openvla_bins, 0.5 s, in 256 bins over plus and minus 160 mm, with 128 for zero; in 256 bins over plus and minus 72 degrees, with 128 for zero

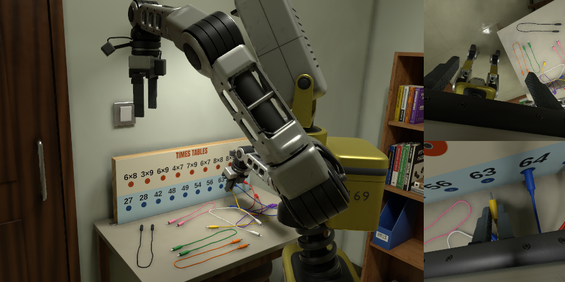R 74 207 1610, -30 75 59, 82 -12 56, 11. L -155 -79 871, -3 97 25, 9 -25 97, 110. Base. Camera 668, 3 -97 -25

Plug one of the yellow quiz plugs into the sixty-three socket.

119 125 139 128 128 129 0 128 128 128 128 128 128 255 128 128 128
